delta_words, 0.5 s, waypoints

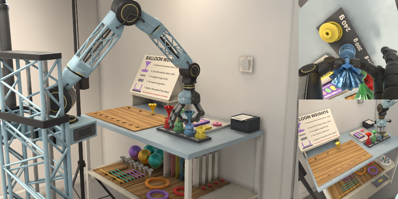R 203 507 1863, 0 100 1, -100 0 -6, 7, tips 0 -19 156, 30 96 176, 0 11 158, -30 95 176. Camera 584, 0 20 98, 100 1 0

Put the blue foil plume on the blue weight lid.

R up 10 close 7t500510496i500499500m500482490r500500500
